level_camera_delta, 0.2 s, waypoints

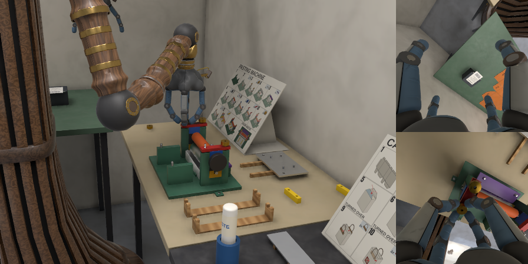R -34 447 1317, 0 100 0, -2 0 -100, 25, tips 0 -22 180, 22 0 179, 0 23 178, -23 -1 179. L -469 222 1950, 0 100 0, 31 0 -95, 195, tips 0 110 179, 110 0 179, 0 -110 179, -110 0 179. Base. Camera 605, 1 35 94, 100 -2 0

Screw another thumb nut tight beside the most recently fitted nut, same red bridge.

R500501500500499499512t500494499i505500500m500505500r494501500 L501500500500500500500 B500500500
